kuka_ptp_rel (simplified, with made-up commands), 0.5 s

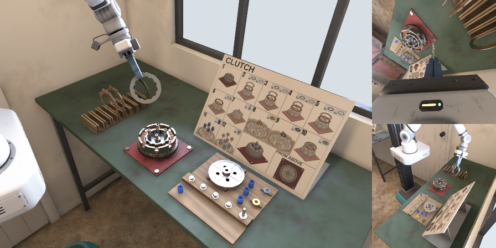R joints -30 38 104 -39 53 83, 559 161 197, 16 -49 -86, 45 81 -38, 1. Torso joints 591. Camera 188 -643 672, 45 64 -62, 82 -57 1

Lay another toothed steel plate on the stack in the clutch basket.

PTP_REL {A1 -2.69, A2 -3.67, A3 14.92, A4 -23.19, A5 -5.38, A6 -12.12}
GRIP(0.4)
